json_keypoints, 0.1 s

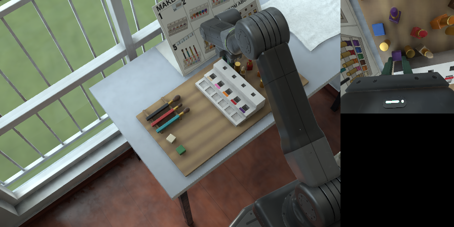R 682 -71 41, 0 0 -100, -100 -7 0, 25. Base. Camera -56 379 1251, 46 -12 -88, -42 -90 -10
{"arm": {"points": [682.3, -71.0, 160.6, 704.6, -69.2, 40.6, 659.8, -72.4, 40.6]}, "base": [0.0, 0.0, 0.000]}

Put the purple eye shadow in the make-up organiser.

{"arm": {"points": [680.5, -70.3, 200.6, 690.5, -69.5, 80.6, 670.5, -70.8, 80.6]}, "base": [-0.2, 0.1, 0.000]}
